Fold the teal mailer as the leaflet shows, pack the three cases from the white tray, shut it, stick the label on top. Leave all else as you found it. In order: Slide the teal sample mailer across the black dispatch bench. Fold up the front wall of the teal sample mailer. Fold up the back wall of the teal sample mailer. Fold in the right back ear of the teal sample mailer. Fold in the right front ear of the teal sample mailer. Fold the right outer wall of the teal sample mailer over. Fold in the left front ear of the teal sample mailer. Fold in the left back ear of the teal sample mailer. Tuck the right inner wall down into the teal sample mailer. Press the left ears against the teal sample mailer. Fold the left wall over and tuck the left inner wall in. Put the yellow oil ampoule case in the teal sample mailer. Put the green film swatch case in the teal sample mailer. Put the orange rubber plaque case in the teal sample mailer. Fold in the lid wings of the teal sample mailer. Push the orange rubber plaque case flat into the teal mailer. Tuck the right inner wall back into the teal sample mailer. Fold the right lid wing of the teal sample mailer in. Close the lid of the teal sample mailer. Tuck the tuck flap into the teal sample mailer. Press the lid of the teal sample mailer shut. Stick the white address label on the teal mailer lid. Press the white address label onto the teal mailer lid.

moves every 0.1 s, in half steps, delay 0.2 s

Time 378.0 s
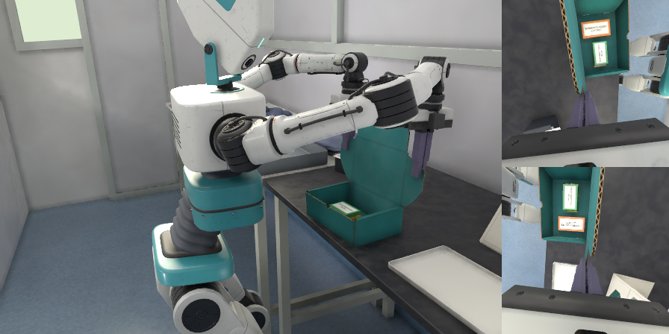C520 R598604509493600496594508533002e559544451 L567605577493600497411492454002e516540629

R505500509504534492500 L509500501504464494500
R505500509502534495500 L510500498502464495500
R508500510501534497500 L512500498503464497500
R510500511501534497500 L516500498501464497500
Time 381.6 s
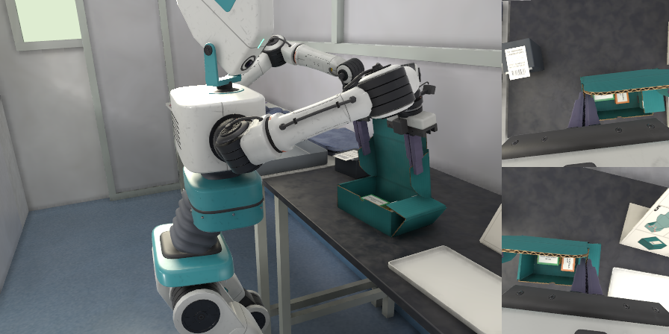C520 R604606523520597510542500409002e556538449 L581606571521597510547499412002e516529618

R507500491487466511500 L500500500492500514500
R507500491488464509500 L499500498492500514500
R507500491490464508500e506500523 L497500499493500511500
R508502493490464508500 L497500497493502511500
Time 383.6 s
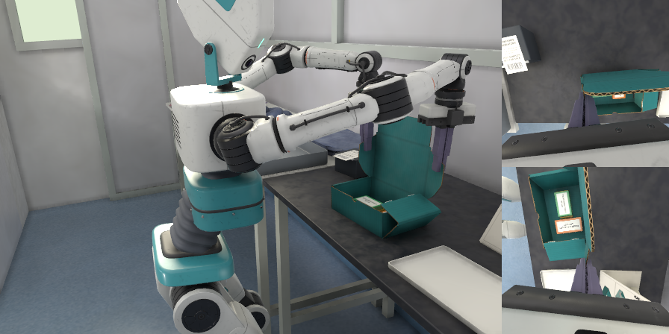C520 R615604517495600501598504520002e562545466 L581604571500600500547500412002e520534616

R514502510498460494500
R513502512498460494500
R511502513498462494500
R512502515500462494500
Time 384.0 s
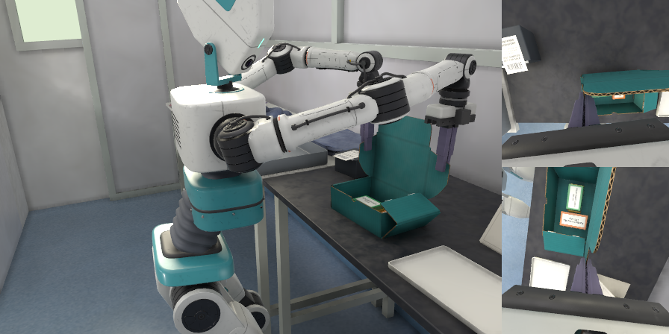C520 R618604517494600500588505547002e563547471 L581604571500600500547500412002e521534615

R514502514500460494500
R514502514500464494500
R509500512499478492500
R505500507499490492500
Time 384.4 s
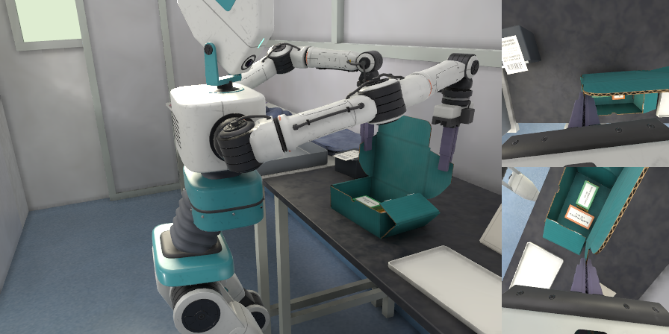C520 R619604519494600500574505567002e563548477 L581604571500600500547500412002e521534615

hold
hold
R505500507500498494540
R505500507500498494540
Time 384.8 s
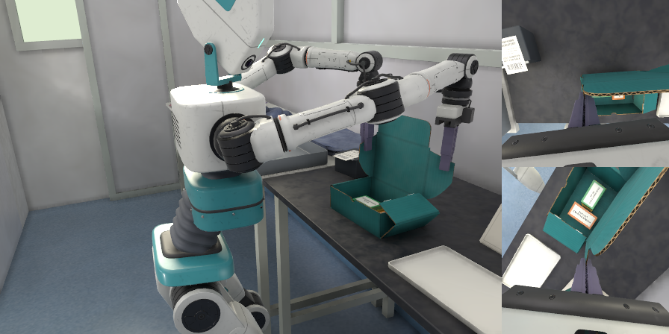C520 R620605520494600499565505576002e563548478 L581604571500600501547500412002e521534615

R504500505500500494540
R504500505500500494540
R504500505500498494540
R503500501499498496521
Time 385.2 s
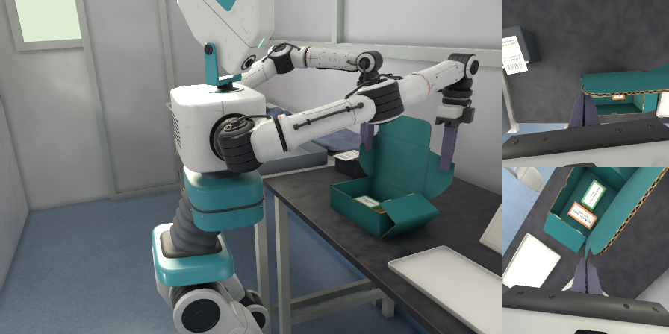C520 R620605520494600499565505576002e563548479 L582604571500600501547500412002e521534615

hold
hold
R500494500502502499500
R499472498500508500500
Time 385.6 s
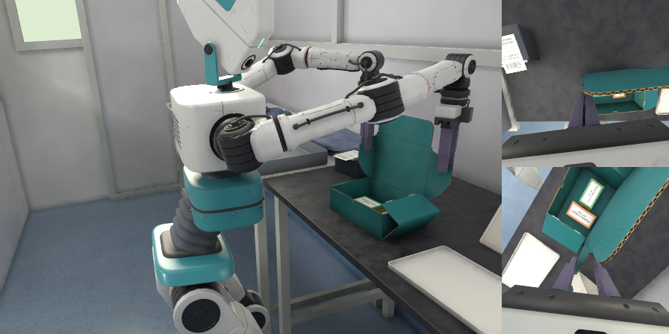C520 R621605520496600498564504577042e563548478 L581604571498600499546500411002e521535615

R499450498500514500500
R497438499500516500500
R494442496499512498509
R483464489500494496500
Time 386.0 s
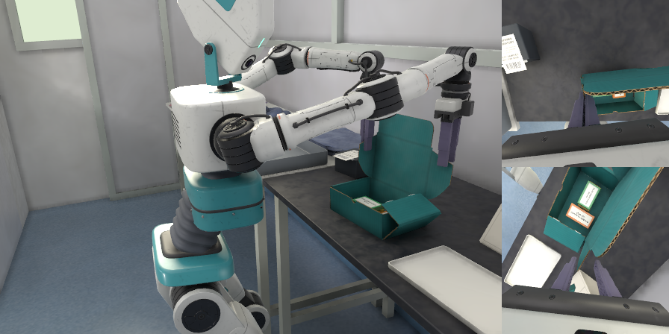C520 R621599520497600499569503573044e562545479 L581604571498600499546500411002e521535615

R470488483500474496510
R465500479502464495500e496484419
R463500481502462495509
R463500480502464495500
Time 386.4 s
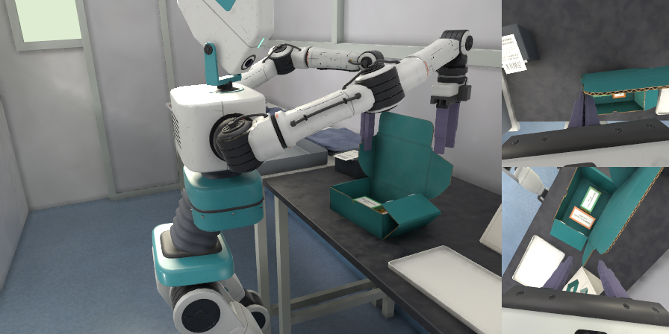C520 R617590518499600499566501575063e561541472 L581604571498600499546500411002e521535615

R463498481502464495509
R463498481502464495500
R464500483502464495508
R472510487502464495500
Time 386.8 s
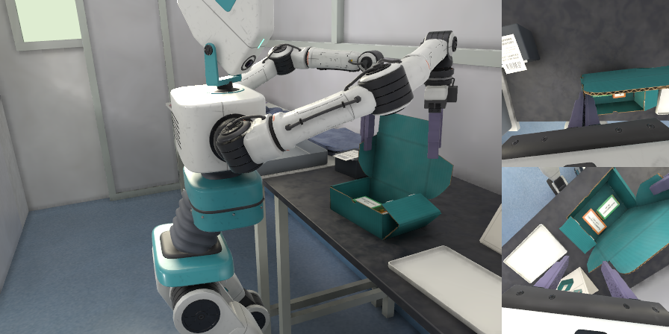C520 R609590514505600501542497591081e559539456 L581604571498600499546500411002e521535615

R479520491500464494508
R485530493498464494500
R490532495496464495507
R490532495497466497500
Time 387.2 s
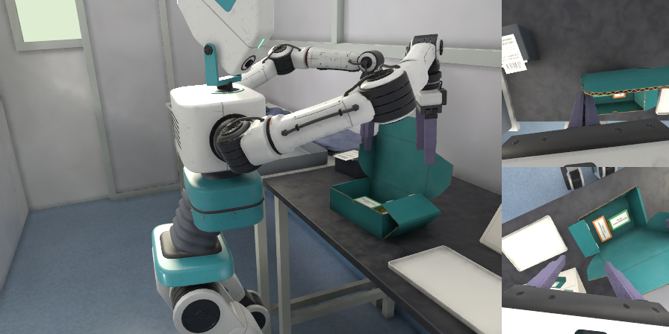C520 R603592511509600504518494598097e556540446 L581604571498600499546500411002e521535615

R490534495498466494508
R490534495498464494500
R490532495498464494508
R488534496498464494500e494512479
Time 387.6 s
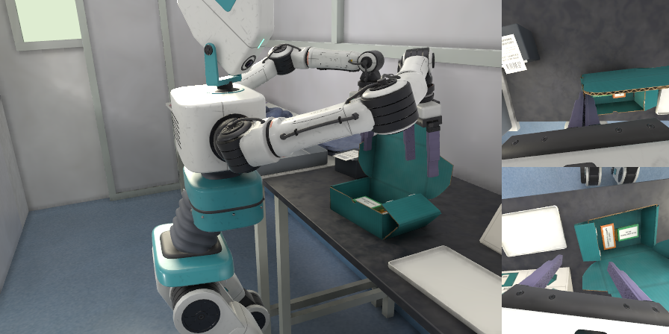C520 R600600510513599505488497599112e556544441 L581604571498600499546500411002e521535615

R490538497498466494500
R493564498499480496500
R497586499500494500500
R500560500
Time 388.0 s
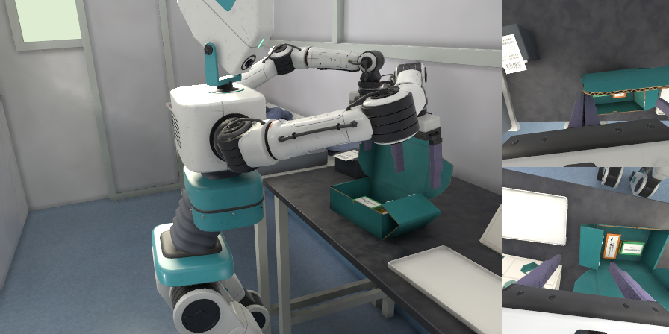C520 R598607509516598507461500592120e555548436 L581604571498600499546500411002e521535615

R502520499500500500500
hold
hold
R501544497500498500500
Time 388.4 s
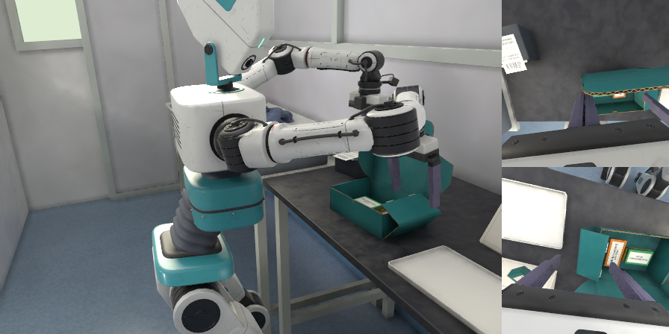C520 R597619509516598507458500591120e556553435 L581604571498600499546500411002e521535615

R504588494
R504598492500498500500e502532495
R502584495500498500500
R501570497
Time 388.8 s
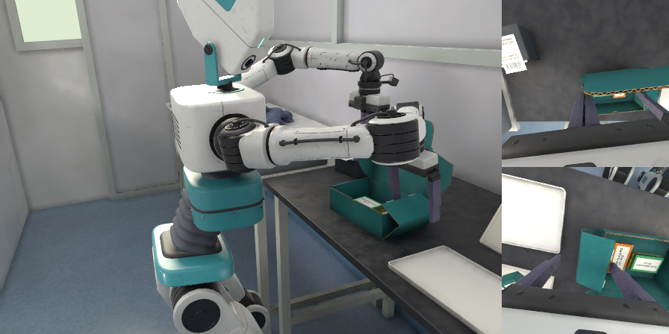C520 R598631508515599507457500590120e556557435 L581604571498600499546500411002e521535615

R500556500
R496530508
R494508517
R491500521
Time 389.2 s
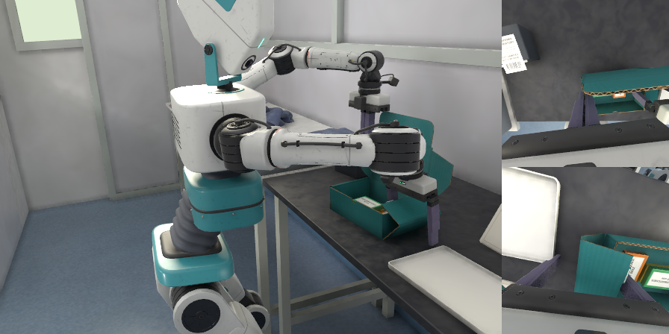C520 R598645507515599507456500590120e557563436 L581604571498600499546500411002e521535615

R489498521
R489500521
R492496518503500501500
R496478508513498506500
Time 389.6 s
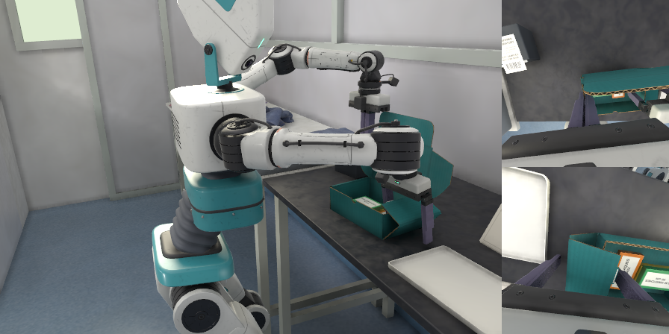C520 R596646512516599507456500590120e558563438 L581604571498600499546500411002e521535615

R501458497521500511500
R504456492526500512500
R503464497526500514500
R501468497526500514500
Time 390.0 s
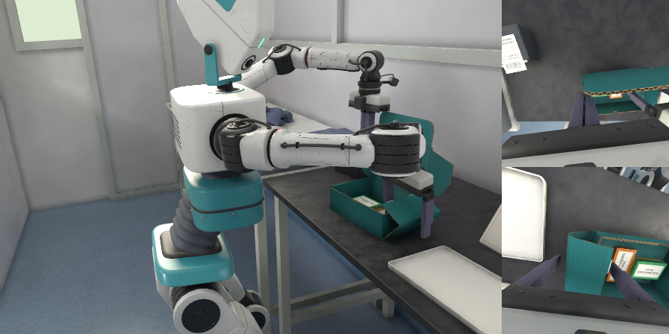C520 R595639513510598518457488589120e557563435 L581604571498600499546500411002e521535615

R501466497526500514500
R501466497526500514500
R503470497526500512500
R501480497515500507500
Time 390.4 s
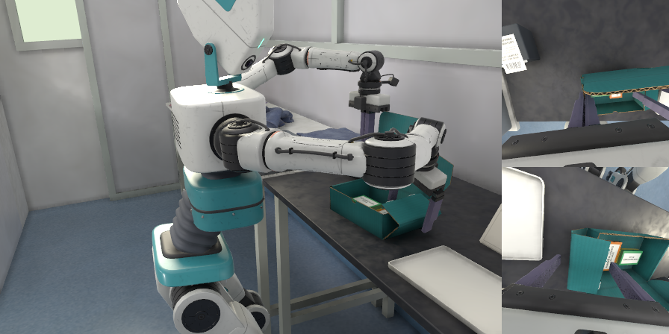C520 R595632512501593538459466584120e552565427 L581604571498600499546500411002e521535615

hold
hold
hold
R488494526503500501497
R475488554508498504488e513496519
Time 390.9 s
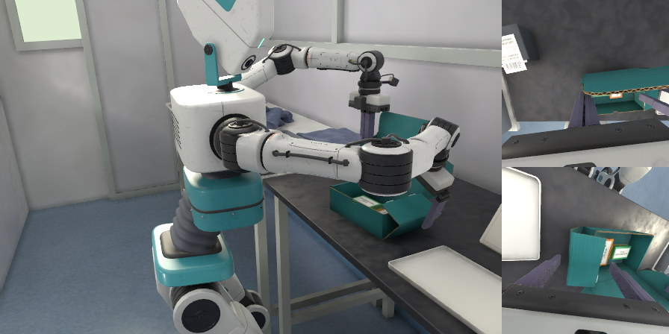C520 R596628512497589546460456581120e550566423 L581604571498600499546500411002e521535615

R470486562e514488520
R471486555e514490520
R483492534
hold
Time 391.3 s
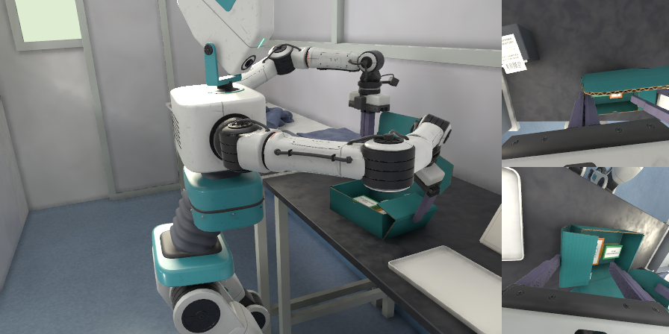C520 R591626521495587549460453579110e552565426 L581604571498600499546500411002e521535615

R498500501
R500500500500500500460
R500500500500500500460
R498496507503500501478
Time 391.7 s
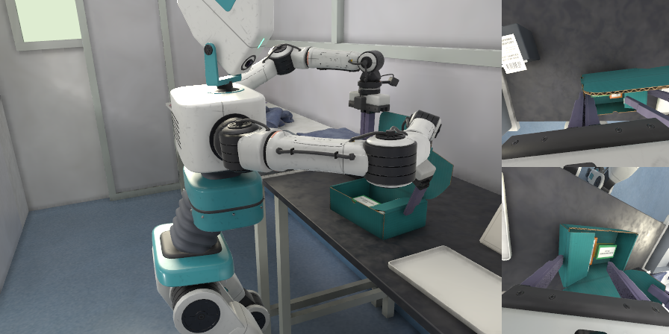C520 R589625525495587549460453579108e553564428 L581604571498600499546500411002e521535615

hold
R499496509502500499495
R504502500493500494500
R508510493485498488497
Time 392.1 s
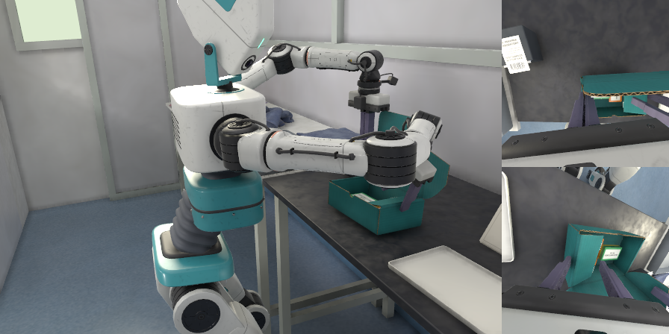C520 R589626524495588547461454580070e553564428 L582604573499600501548501412002e521534615

R509516490481498488500
R508516493478500487500
R507510495478500487500
R503506497479500489500
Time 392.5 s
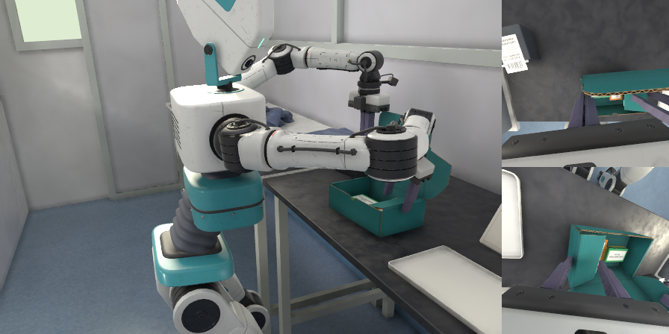C520 R590628522500593537458466584064e554562431 L581604571498600500547501412002e521535615

R502502499486500492500
R500500500
hold
hold
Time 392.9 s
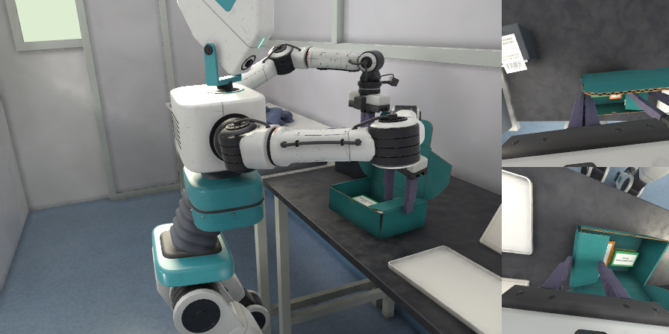C520 R591630521508597523456482588064e557559436 L581604571498600499547500412002e521535615

hold
R497506499488502496496
R494514496479504491488
R498524494479502489500
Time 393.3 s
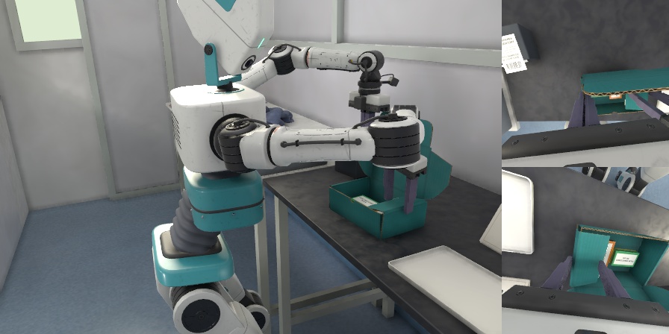C520 R591630521509597522456484588064e557559436 L581604571498600499547500411002e521535615

R502534489482500492481
R503542490e506502517
R502546493497500499493e503512503
R502542495e503516501
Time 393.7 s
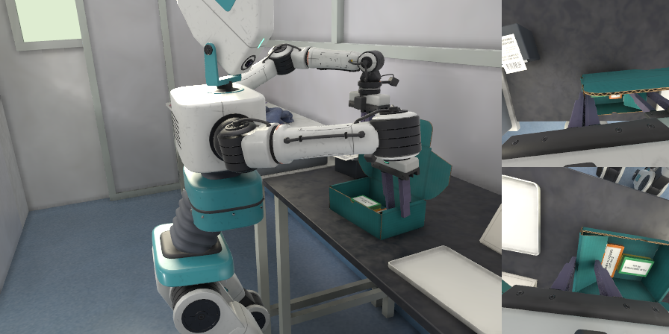C520 R591635519516598508457500590045e560557442 L581604571498600499546500411002e521535615

R501538497e502518499
R502524499e501514497
R502506499500500500490e500504500
R502498495500500500500e499498496
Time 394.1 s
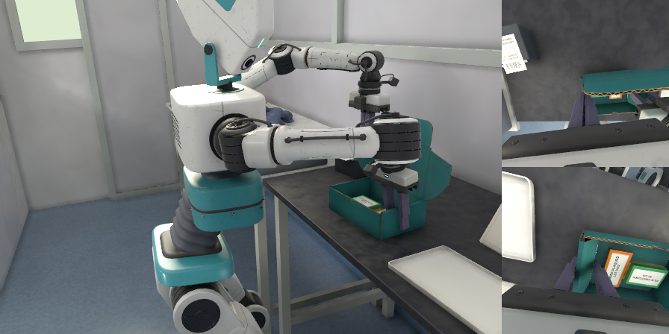C520 R591644518516598507457500590038e560560443 L581604571498600499546500411002e521535615

R502492495501500502490
R505490492
R505488496
R505490496
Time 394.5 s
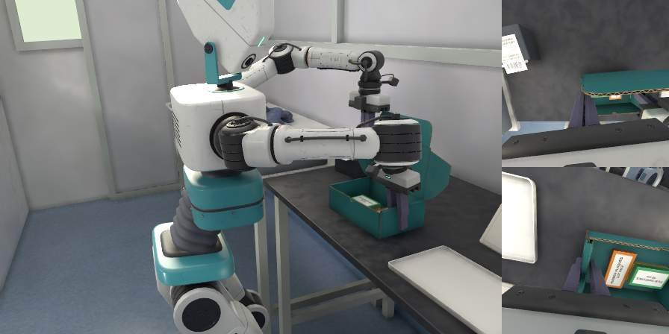C520 R592644517515599507457500590019e560561442 L581604571498600499547501412002e521534615

hold
hold
R500500500499500498491
R500500500499500498491
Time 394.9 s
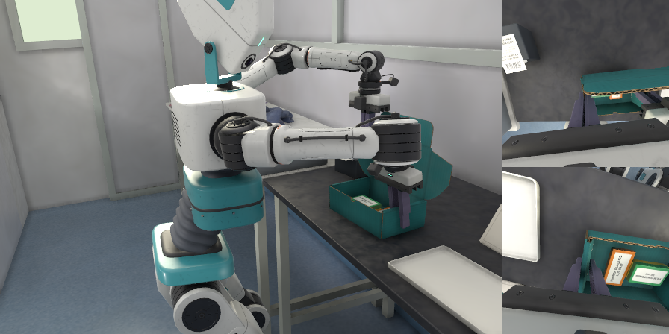C520 R593642516515599508457500590019e560560441 L581604571498600499546500411002e521534615

R500500500500500500490
hold
R497500503500498500495
R497500503500498500495
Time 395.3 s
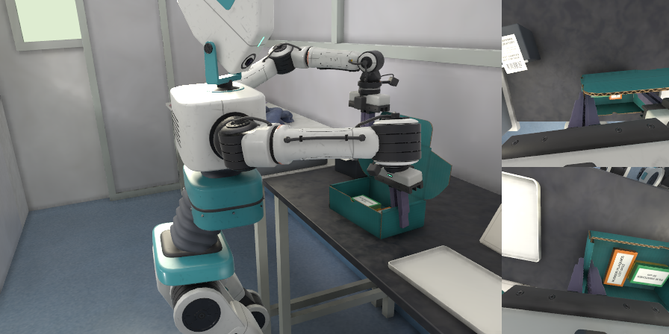C520 R593642516516598507458500591009e560560441 L581604571498600499547501412002e521534615

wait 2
R499508503501498502505
R499516503
R498524501
R498530501
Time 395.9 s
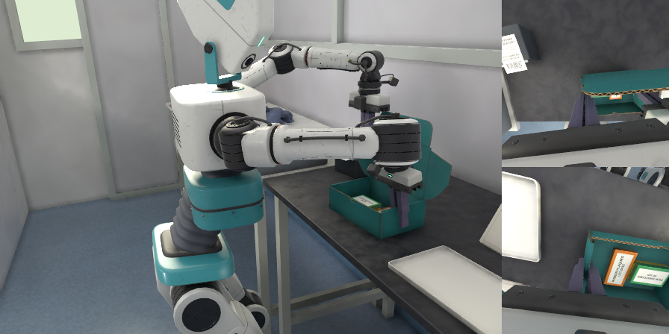C520 R593642516516598507457500590009e559560441 L581604571498600499547501412002e521534615

R498538501
R499544498
R497544499
hold
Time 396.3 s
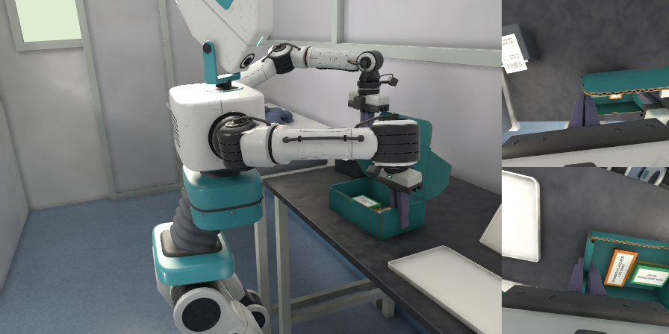C520 R593643516517598507457501590010e560561441 L581604571498600500546501411002e521534615

hold
R497534499
R497524499
R497512499
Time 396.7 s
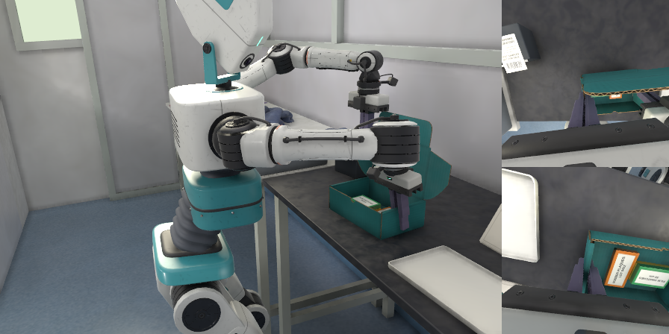C520 R593644516517598508457500590009e560561441 L581604571498600499547501411002e521534615

R497510499
hold
hold
R497510499499500503517 L502502499498500501500
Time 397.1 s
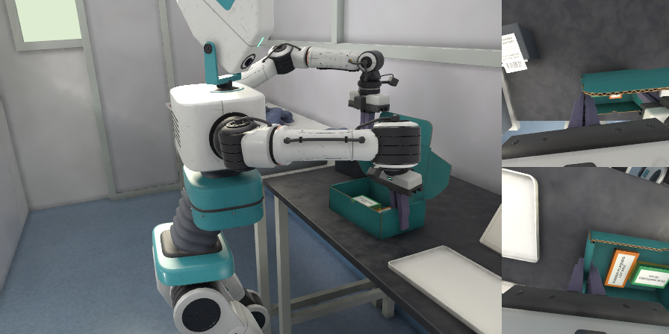C520 R593644516517598508457500590009e559561441 L581604571497600499547501412002e521535615

hold
hold
hold
hold
hold
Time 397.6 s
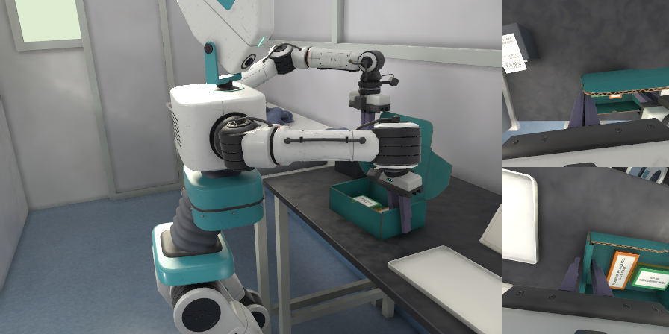C520 R593645516516598508457500590026e560562441 L581604571497600499547500412002e521535615

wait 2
R500462500493500498500
R500424500485500495503
R501408502484500491500e501444527
R500416500485500493500
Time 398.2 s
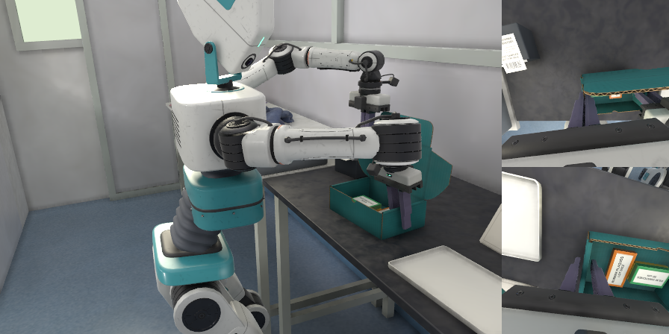C520 R593640516517598504457504590026e560560442 L581604571497600499547500412002e521535615

R499448498490500495500
hold
hold
R502502499498500501471
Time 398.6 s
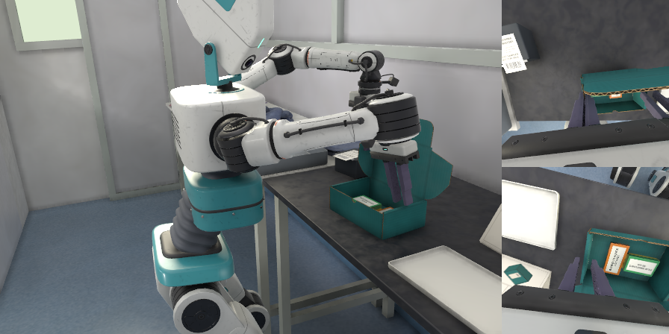C520 R592625516522597495457514589029e560550446 L581604571497600499546500411002e521535615

hold
hold
hold
hold
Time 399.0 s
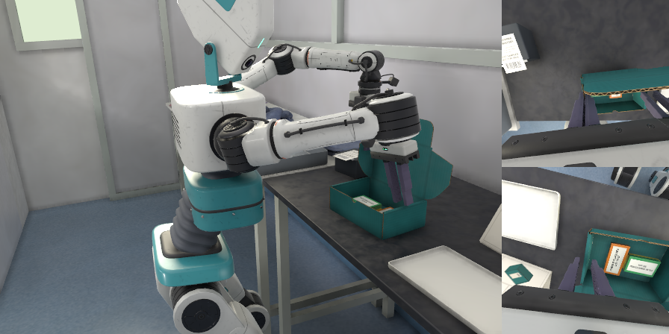C520 R593625516522597495457514589029e560550447 L581604571497600499547500411002e521535615

hold
hold
hold
R499510503 L499502498
R499520503497500499500 L497502497
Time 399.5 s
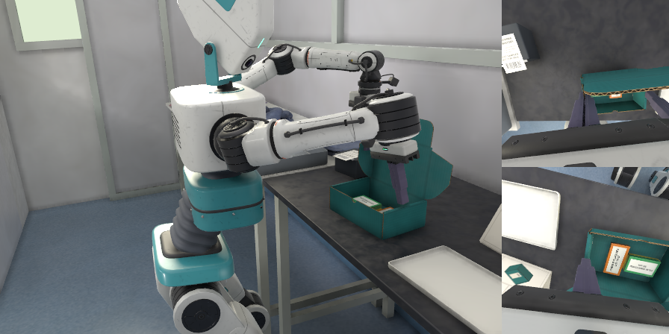C520 R593625516522597495457514589000e560550447 L581604571497600499547500411002e521535615

R499522503495500498500 L495502498
R499520503 L495502498
hold
R500520500
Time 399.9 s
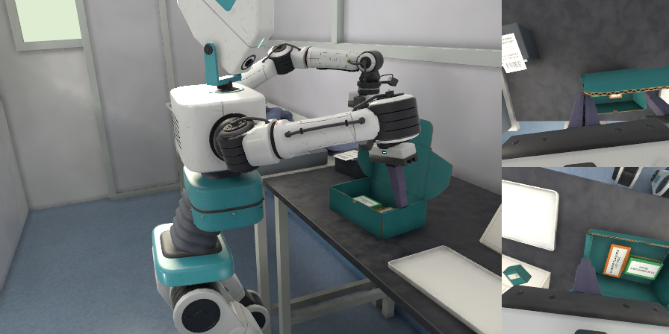C520 R592628516523597493458517589000e561551449 L580604571498600499547500412002e521535615

hold
hold
hold
hold
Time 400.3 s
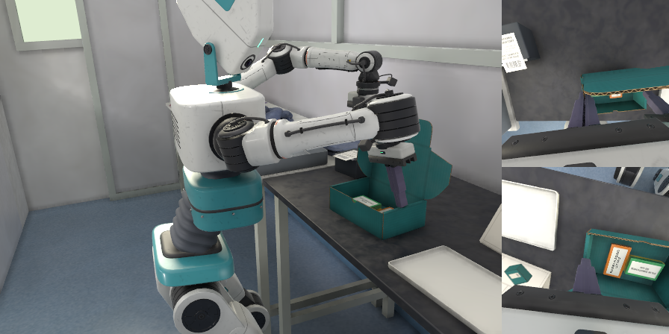C520 R592628516524597492458518589000e561551449 L580604571498600499547500412002e521534615

hold
R503496501
R504474500501502502510
R506460500504514500509
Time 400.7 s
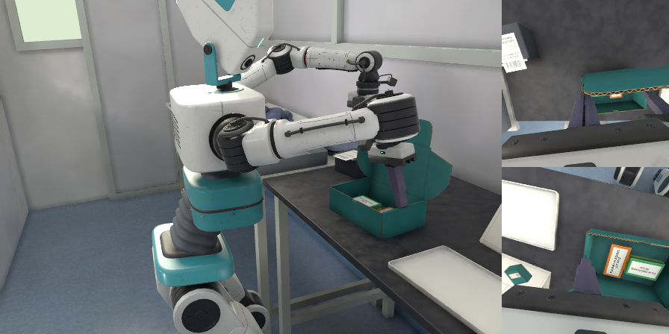C520 R592628516523597492458518589000e561551449 L580604571498600499547500412002e521535615

R508460497508526504514 L499502498
R509466495510534505500
R507466495511534507512
R507466495509534507500
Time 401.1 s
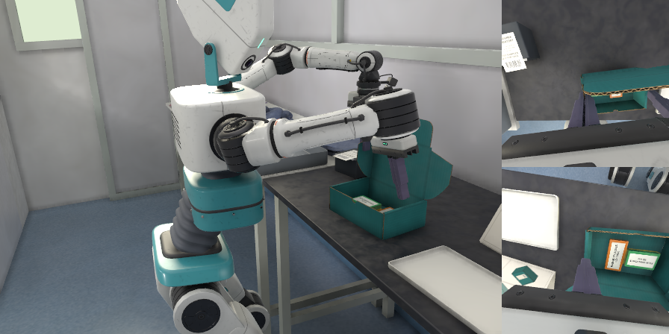C520 R593621516521598492467514593008e560549449 L580604571497600499547500412002e521535615

R507468495508534505507
R507468495508534505500
R508468497508534505507e495486498
R508468497508534505500e495486498
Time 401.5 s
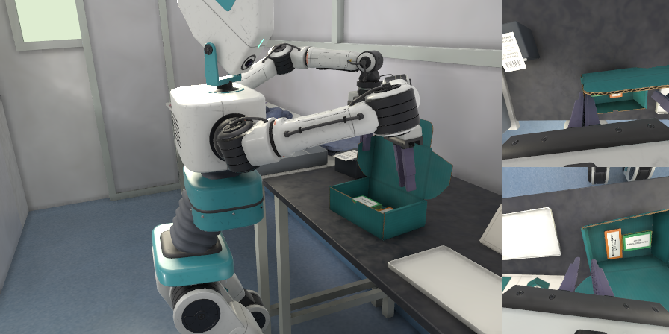C520 R595615515515599495489507599027e559547448 L580604571497600499547500412002e521535615

R508468497508534505507e494488496
R508466497511534507500e494488496
R509466497508534505503
R514470497506534504500
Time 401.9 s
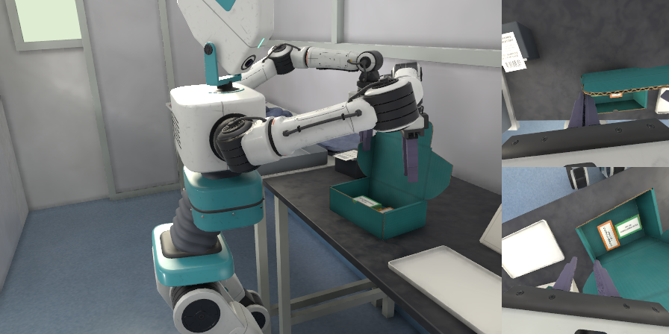C520 R596608514510599498515500599041e558544447 L580604571497600499547500412002e521535615

R518474502504534505500
R523478504500534506500
R527478503498536507500
R529480504498536505500
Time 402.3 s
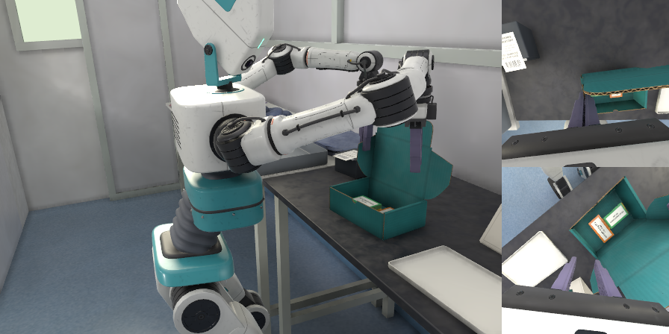C520 R599600514506600502543496590044e558542448 L580604571497600499547500412002e521535615

R529480504496534506500
R527478505496534506500
R529478504498534505500
R531480503497536503500
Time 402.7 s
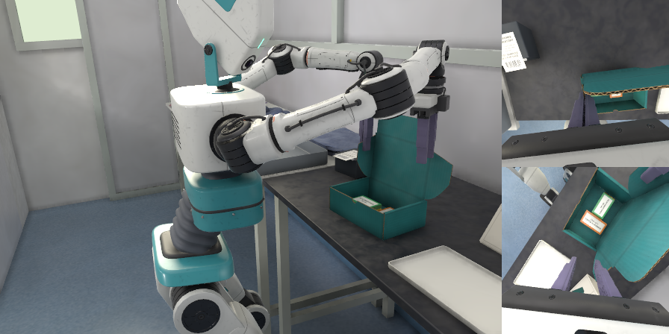C520 R605595515500600499566500575044e559540457 L580604571497600499547500412002e521535615

R532482505497534503500
R538494511497524503500
R547506519499516503500
R538508516498510501500
